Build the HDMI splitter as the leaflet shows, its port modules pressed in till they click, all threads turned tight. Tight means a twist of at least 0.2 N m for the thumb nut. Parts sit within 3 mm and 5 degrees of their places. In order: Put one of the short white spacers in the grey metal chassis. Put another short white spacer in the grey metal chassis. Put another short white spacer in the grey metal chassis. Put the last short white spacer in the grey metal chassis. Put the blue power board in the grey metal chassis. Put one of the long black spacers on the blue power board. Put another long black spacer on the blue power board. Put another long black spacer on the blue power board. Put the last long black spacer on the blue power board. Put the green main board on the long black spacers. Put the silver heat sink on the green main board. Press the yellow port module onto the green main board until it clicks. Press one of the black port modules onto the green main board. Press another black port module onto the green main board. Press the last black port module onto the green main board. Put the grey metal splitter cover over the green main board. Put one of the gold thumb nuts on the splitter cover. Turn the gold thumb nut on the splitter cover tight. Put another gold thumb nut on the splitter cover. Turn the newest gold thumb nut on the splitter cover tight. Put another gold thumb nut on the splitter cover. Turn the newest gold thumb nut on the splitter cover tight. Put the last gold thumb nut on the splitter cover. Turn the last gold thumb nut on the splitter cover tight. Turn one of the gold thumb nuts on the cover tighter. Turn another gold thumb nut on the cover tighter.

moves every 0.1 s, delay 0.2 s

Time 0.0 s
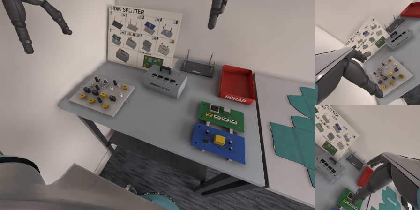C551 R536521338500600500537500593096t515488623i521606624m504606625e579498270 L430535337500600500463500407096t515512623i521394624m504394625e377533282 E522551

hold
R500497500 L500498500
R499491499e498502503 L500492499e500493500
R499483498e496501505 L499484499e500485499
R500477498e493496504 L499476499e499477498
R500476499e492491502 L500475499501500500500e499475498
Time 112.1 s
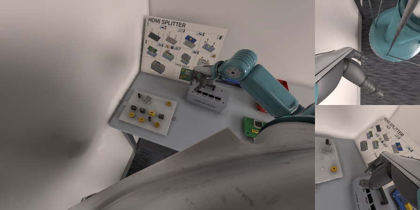C557 R542607345487599496464499593012t515528625i515566626m506544574e610582279 L451705190531570436528429435096t515512623i521394624m504394625e454595165 E474557

R451509475500485501500
R451510475500485501500
R451511475499485500500
R452513475499485500500
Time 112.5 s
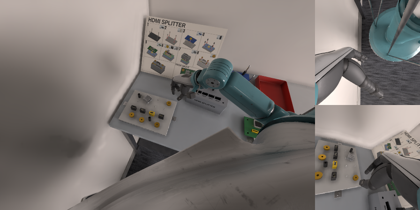C557 R523610336488599493447500585012t515528625i515566626m506544574e602587285 L451705190531570436528429435096t515512623i521394624m504394625e454595165 E474557

R455514477500486501500
R461514480500488501500
R470512484500490500500
R479509489500493500500
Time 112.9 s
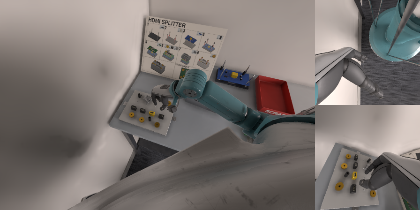C557 R501617324490599490429500570012t515528625i515566626m506544574e589594289 L451705190531570436528429435096t515512623i521394624m504394625e454595165 E474557

R488505494500496500500
hold
hold
hold
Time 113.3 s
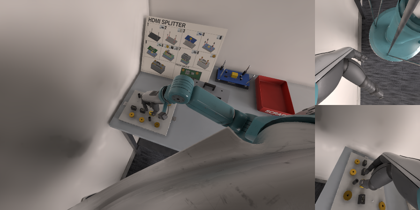C557 R494620321492599489423500564012t515528625i515566626m506544574e582597289 L452705190531570436528429435096t515512623i521394624m504394625e454595165 E474557

R500509498
R499519496
R499526496
R500526497500500501500
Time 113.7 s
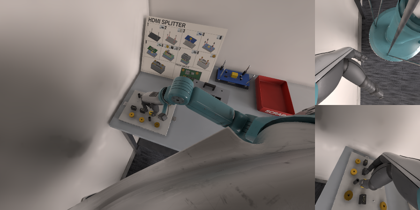C557 R494622320492599489423500564012t515528625i515566626m506544574e582597289 L451705190531570436528429435096t515512623i521394624m504394625e454595165 E474557

R500523498
R500517500
R500509500
hold
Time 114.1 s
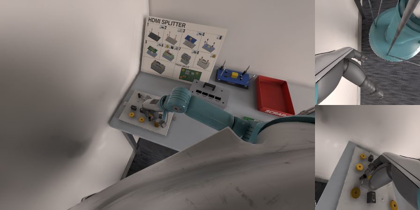C557 R493631319491599489423500564012t515528625i515566626m506544574e583598284 L451705190531570436528429435096t515512623i521394624m504394625e454595165 E474557

hold
hold
Rt500506500i501494500
hold
Ri501494500
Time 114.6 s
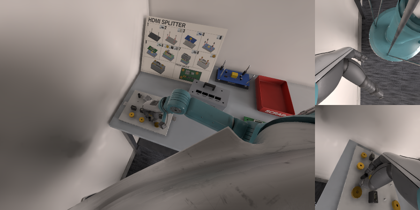C557 R493634319491599489423500564011t515528625i515566626m506544574e584599283 L451705190531570436528429435096t515512623i521394624m504394625e454595165 E474557

Rt500505500i500494500
Rt500505500i500494500
Rt500502499i500497499
Rt500506497i501494497m500500498
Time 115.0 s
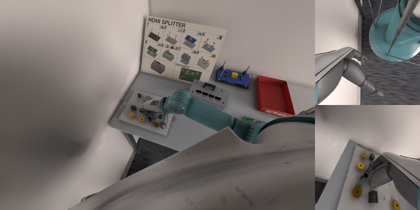C557 R493634319491599489423500564003t515534625i516560626m506544575e584599283 L451705190531570436528429435096t515512623i521394624m504394625e454595165 E474557

Rt501510496i502491496m500500497
R500495500t501511496i502490496
R500485500m500500497
R503473503500501500500t501510497m500500497
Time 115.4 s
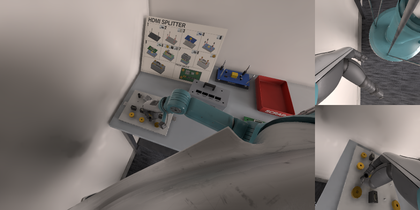C557 R493634319491599489423500564001t515535624i516558625m506544573e584599283 L451705190531570436528429435096t515512623i521394624m504394625e454595165 E474557

R510464507500503500500m500500497
R520460514500504500500m500500497
R530463520500504500500
R536469524500503500500m500500497
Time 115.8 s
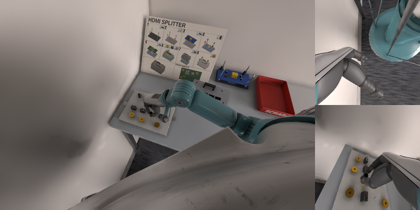C557 R496621321490599489424500566001t515535624i516558625m506544569e584597286 L452705190531570436528429435096t515512623i521394624m504394625e454595165 E474557

R540476526500503499500e529479507
R542481528500504499500m500500497e530478503
R544484529499505500500e531477500
R545487530499504500500t502510497i501491497m500500497e530476497
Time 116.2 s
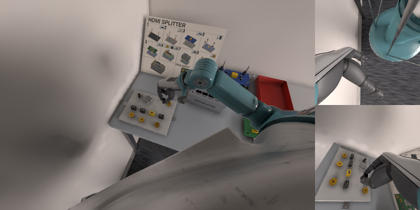C557 R512609331490599490428500569001t515535624i516558625m506544566e594589291 L451705190531570436528429435096t515512623i521394624m504394625e454595165 E474557

R545489530500504500500e527477495
R545491530501504500500e523479494
R545493530500504499500e519483494
R546494530500504499500
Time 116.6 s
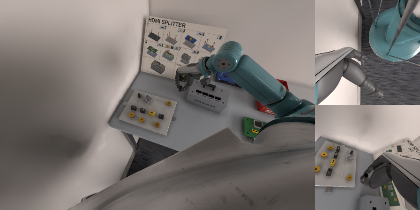C557 R530604344489599490432500574001t515535624i516558625m506544563e607579290 L451705190531570436528429435096t515512623i521394624m504394625e454595165 E474557

R546495530500504500500
R546496530500504500500
R546498531500505499500
R545499531500505499500
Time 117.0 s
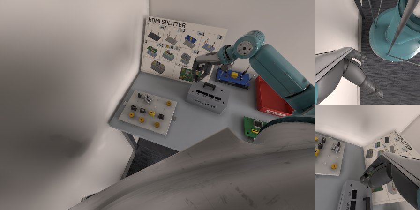C557 R550601356488599491437500577001t515535624i516558625m506544563e613573288 L451705190531570436528429435096t515512623i521394624m504394625e454595165 E474557

R545500530501504499500
R546501530501504499500
R546503530500504500500
R546504531500504500500
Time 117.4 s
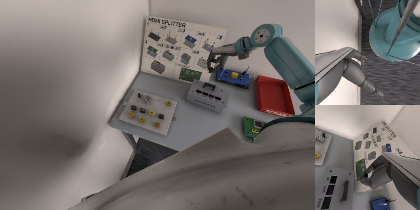C557 R569601369488599492442500581001t515535624i516558625m506544563e615569289 L451705190531570436528429435096t515512623i521394624m504394625e454595165 E474557

R545507530500504499500
R542510528501504499500
R535513523501504499500
R525515517500503499500
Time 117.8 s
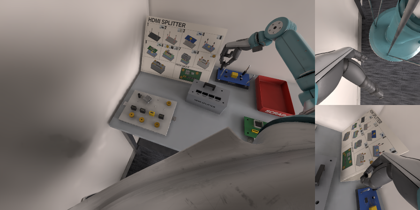C557 R586602380488599492446500584001t515535624i516558625m506544563e614565296 L451705190531570436528429435096t515512623i521394624m504394625e454595165 E474557

R514515510500502499500
R506512504
hold
hold
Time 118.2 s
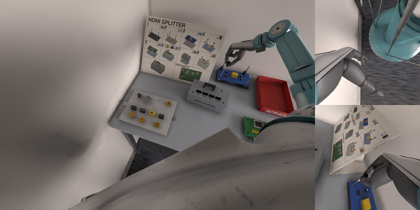C557 R597609388488599493449500586001t515535624i516558625m506544563e610564302 L451705190531570436528429435096t515512623i521394624m504394625e454595165 E474557

R500500500
hold
R499501500
R498503500500500501500
R497505500
R498505500501500501500
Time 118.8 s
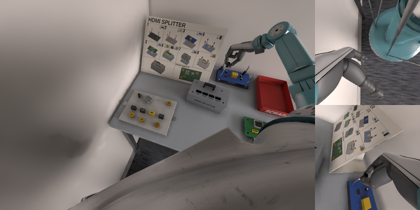C557 R598610388488599493449500586001t515535624i516558625m506544563e610565302 L451705190531570436528429435096t515512623i521394624m504394625e454595165 E474557

R499505500
R500506500
R500506500
R500506500
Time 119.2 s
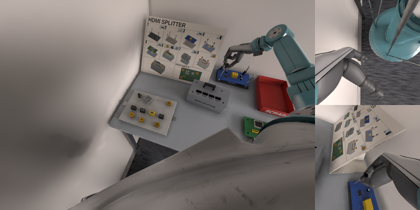C557 R597611388487599494449499586001t515535624i516558625m506544563e609566302 L451705190531570436528429435096t515512623i521394624m504394625e454595165 E474557

R500506500
R500506500
R499505500
hold
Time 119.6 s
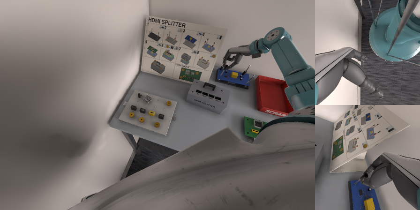C557 R597614388487599494449499586001t515535624i516558625m506544563e608567302 L451705190531570436528429435096t515512623i521394624m504394625e454595165 E474557

hold
hold
R501507500
R501515500
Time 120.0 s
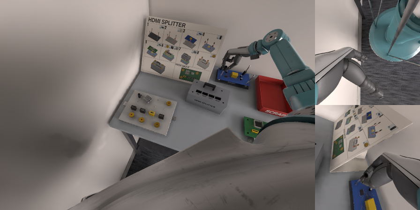C557 R596615388487599494449499586001t515535624i516558625m506544563e608567302 L451705190531570436528429435096t515512623i521394624m504394625e454595165 E474557

R500521500
R500523500
R500521500
R500516500
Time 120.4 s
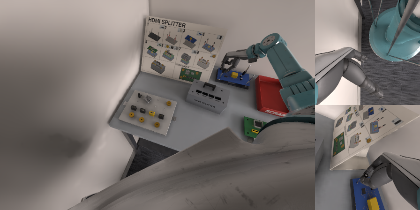C557 R597619388487599494449499586001t515535624i516558625m506544563e606569302 L451705190531570436528429435096t515512623i521394624m504394625e454595165 E474557

R500512500
R500509500
R500505500
hold
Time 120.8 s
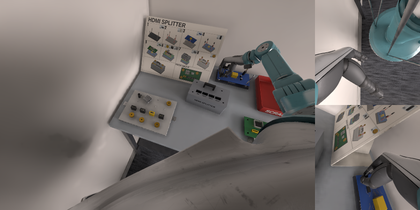C557 R597628388487599494449499586001t515535624i516558625m506544563e604572303 L451705190531570436528429435096t515512623i521394624m504394625e454595165 E474557

hold
Rt501507498i501493498m500501500
Rt500502499i500498499m500501500
Rt500499500i500501500m500499500
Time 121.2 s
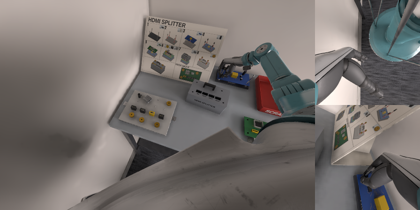C557 R597629388487599494449499586001t515535624i516558625m506544563e603572303 L451705190531570436528429435096t515512623i521394624m504394625e454595165 E474557

Rt500499500i500501500m500499500
Rt500498500i500502500
Rt500498500i500502500
Rt500495500i499505500m500500502
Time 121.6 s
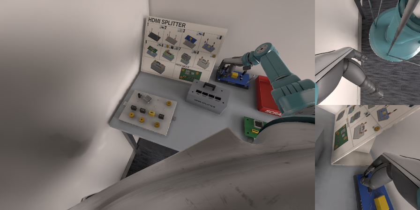C557 R597629388487599494449499586003t515533624i516560625m506544563e603572303 L451705190531570436528429435096t515512623i521394624m504394625e454595165 E474557

hold
Ri499504500m500499506
hold
R500499500m500498505
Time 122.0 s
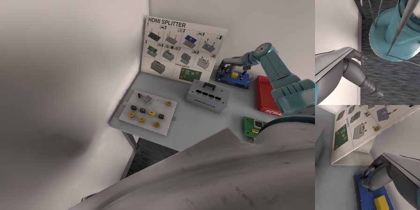C557 R597629388487599494449499586008t515530624i516563625m506544564e603572303 L451705190531570436528429435096t515512623i521394624m504394625e454595165 E474557

R500490500m500501506
R500479500m500501505
R500468500
R499464498
